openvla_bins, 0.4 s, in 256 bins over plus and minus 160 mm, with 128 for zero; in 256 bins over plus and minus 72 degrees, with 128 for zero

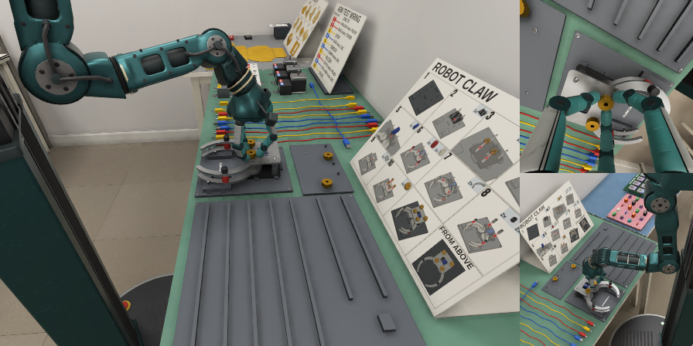R -21 -50 721, 0 82 57, -100 0 1, 24, tips 0 -20 153, 18 10 152, -18 11 152. Base. Camera 446, -2 -81 -58

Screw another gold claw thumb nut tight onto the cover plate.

129 128 129 129 114 118 8 128 138 122 115 120 120 140 120 120 128 128 128
